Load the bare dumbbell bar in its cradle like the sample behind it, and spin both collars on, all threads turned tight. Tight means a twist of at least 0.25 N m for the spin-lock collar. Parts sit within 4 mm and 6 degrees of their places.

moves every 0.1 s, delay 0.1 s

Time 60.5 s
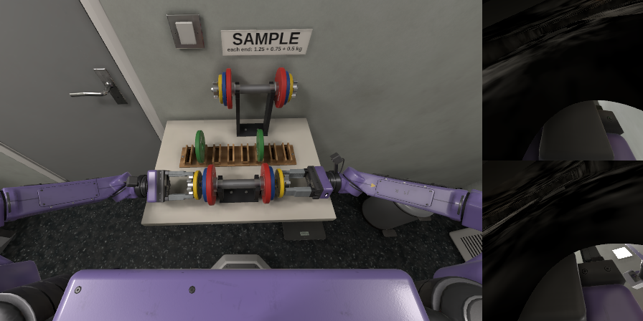C557 R529630315400500498502457410058e626578265 L462630313600500502498435576058e368572266 E500557

R499500500415499498500e498495506 L501499499585500502500
R499500500415500498500 L501499499585501502500
R499500500415500498500 L501499499585501502500
R499500500423500498510 L501499498577501502510
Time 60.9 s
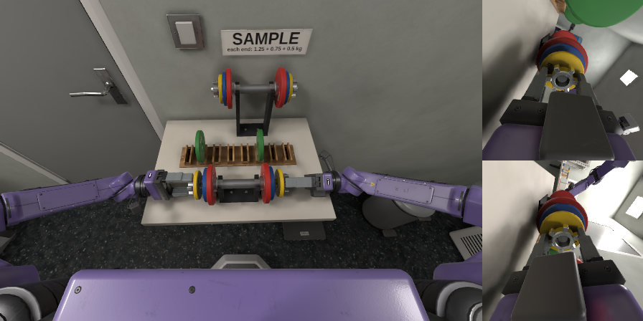C557 R529630315400500498500403476058e625576267 L462630313600500502500400498058e367575263 E500557

R499500500464500499500 L501499498536501501500
R500499500512500501500 L500500499488500499500
R500500500554500502500 L500500500446500498500
R500500500575500502500 L500500500425500498500
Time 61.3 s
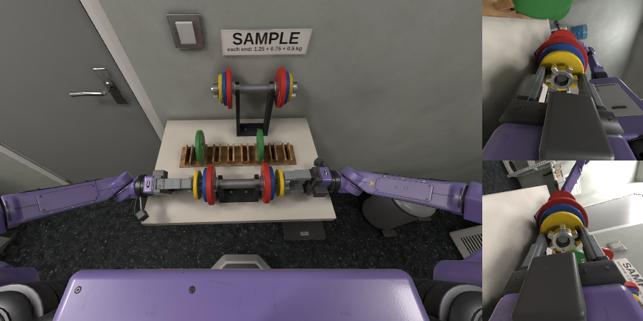C557 R529630315400500498500400501068e625574268 L462630313600500502500404473068e366575263 E500557

R500500500582500502500 L500500500418500498500
R500500500584500502500 L500500500416500498500
R500499500585500502500 L500500500415500498500
R500500499585500502500 L500500500415500498500
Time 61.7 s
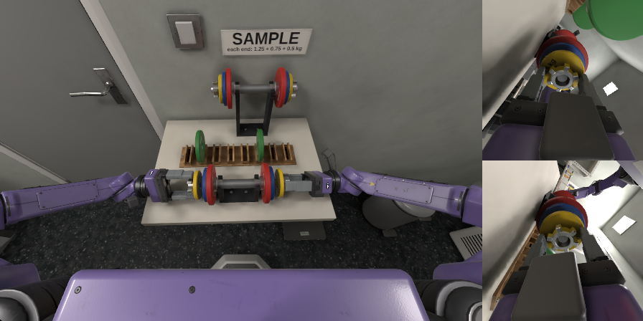C557 R529630315400500498502441419068e626577266 L462630313600500502499422563068e367572266 E500557

R500500500585500503500e503509491 L500500500415500498500
R500500500585500503500 L500500500415500498500
R501500500585500503500 L500500500415500497500e506489513
R501500500585500502500 L500500500415500497500
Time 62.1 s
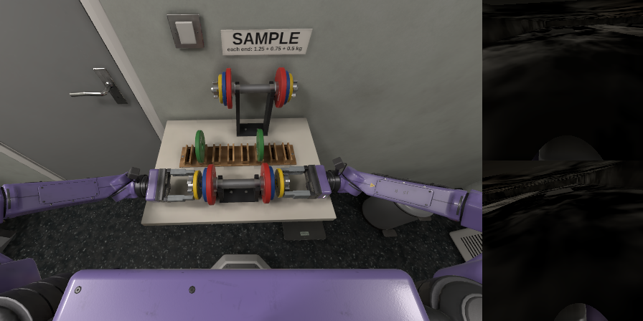C557 R529630315400500498502526403068e626580264 L462630313600500502498500600068e369568269 E500557

R500500500585500502500 L500500500415500498500
R500500500585500502500 L500500500415500498500
R500500500585500503500 L500500500415500498500
R500500500585500503500 L500500500415500498500
